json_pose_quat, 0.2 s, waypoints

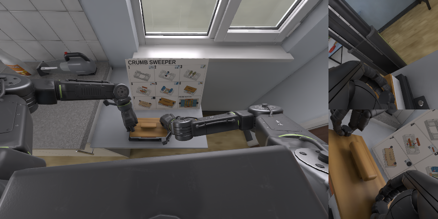R 324 -29 72, -1 0 -100, 89 45 -1, 18, tips 13 23 104, 20 53 105, 5 55 106, -8 36 47, -18 35 43. L 341 153 72, -1 -1 -100, 97 24 -1, 18, tips 14 -24 104, 20 -54 105, 5 -55 105, -9 -36 47, -18 -35 43. Base. Head -5 62. Camera 118 -3 651, 47 -4 -88, -9 -100 0
{"right": {"position": [0.324, -0.029, 0.072], "rotation": [0.007, -0.526, -0.851, 0.001], "gripper": 0.018, "thumb": [0.013, 0.023, 0.104], "index": [0.020, 0.053, 0.105], "middle": [0.005, 0.055, 0.106], "ring": [-0.008, 0.036, 0.047], "little": [-0.018, 0.035, 0.043]}, "left": {"position": [0.341, 0.153, 0.072], "rotation": [0.001, 0.618, 0.786, -0.007], "gripper": 0.018, "thumb": [0.014, -0.024, 0.104], "index": [0.020, -0.054, 0.105], "middle": [0.005, -0.055, 0.105], "ring": [-0.009, -0.036, 0.047], "little": [-0.018, -0.035, 0.043]}, "base": [0.000, 0.000, 0.000], "head": [-0.087, 1.080]}

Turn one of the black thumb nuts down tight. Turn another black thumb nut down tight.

{"right": {"position": [0.323, -0.031, 0.074], "rotation": [0.001, -0.473, -0.881, 0.004], "gripper": 0.020, "thumb": [0.013, 0.022, 0.104], "index": [0.020, 0.054, 0.105], "middle": [0.005, 0.057, 0.106], "ring": [-0.009, 0.035, 0.047]}, "left": {"position": [0.340, 0.150, 0.074], "rotation": [0.001, 0.571, 0.821, -0.003], "gripper": 0.020, "thumb": [0.014, -0.023, 0.104], "index": [0.020, -0.055, 0.105], "middle": [0.005, -0.057, 0.105], "little": [-0.018, -0.034, 0.044]}}
